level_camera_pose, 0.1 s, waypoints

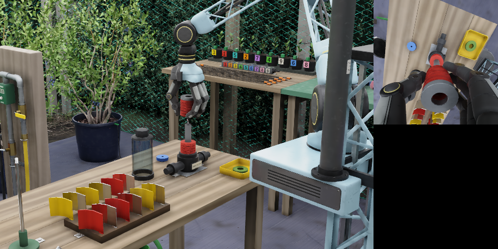R 3 517 1925, 0 100 -1, 90 -1 -43, 48, tips 0 -33 175, 30 25 177, 0 39 179, -30 22 176. Camera 745, 0 28 96, 100 0 0
R501629731500600499590499457048t500500500i500500500m500500500r500500500

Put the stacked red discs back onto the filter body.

R501631732500600499590499457033t500517495i500494498m500480496r500498499
